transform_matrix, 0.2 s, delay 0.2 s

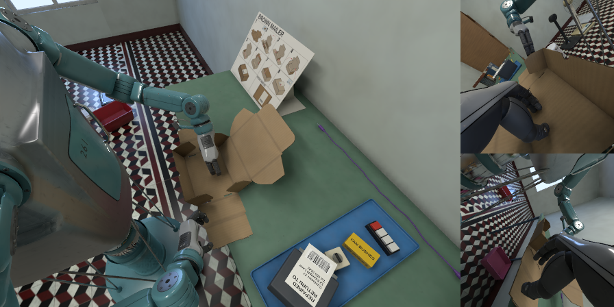R 291 -212 845, 50 13 -86, 10 97 21, 50, tips 15 14 124, 21 80 126, 4 79 125. L 405 6 817, 9 -2 -100, 11 99 -2, 32, tips 15 -26 123, 20 -70 124, 4 -75 124. Base. Camera 279 -423 1467, 26 55 -79, 89 -45 -2
right matrix: -0.862 0.103 0.496 0.291 0.191 0.973 0.129 -0.212 -0.469 0.206 -0.859 0.845; gripper: 0.050; thumb: 0.015 0.014 0.124; index: 0.021 0.080 0.126; middle: 0.004 0.079 0.125
left matrix: -0.990 0.108 0.087 0.405 0.106 0.994 -0.025 0.006 -0.090 -0.015 -0.996 0.817; gripper: 0.032; thumb: 0.015 -0.026 0.123; index: 0.020 -0.070 0.124; middle: 0.004 -0.075 0.124
base: 0.000 0.000 0.000

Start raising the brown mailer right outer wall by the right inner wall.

right matrix: -0.683 0.108 0.723 0.254 0.180 0.983 0.024 -0.230 -0.708 0.146 -0.691 0.817
left matrix: -0.991 0.108 0.081 0.403 0.106 0.994 -0.026 0.008 -0.084 -0.017 -0.996 0.807; gripper: 0.047; thumb: 0.015 -0.015 0.124; index: 0.021 -0.082 0.126; middle: 0.004 -0.078 0.125
